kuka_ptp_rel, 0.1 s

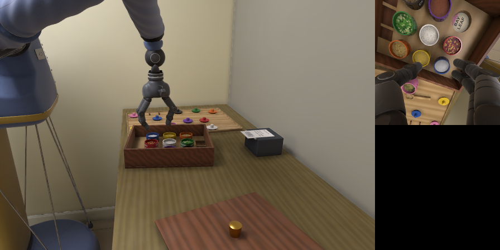R joints 116 47 -122 130 -69 5 -16, 582 -247 109, 0 0 -100, -100 -10 0, 72, tips 0 -48 176, 15 46 178, -15 46 178. Torso joints 670. Base. Camera 386 -1275 475, 29 90 -34, 95 -30 1

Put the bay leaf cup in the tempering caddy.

PTP_REL {A1 -0.51, A2 -1.50, A3 0.73, A4 -1.12, A5 0.01, A6 0.51, A7 4.82}
GRIP(72.3)
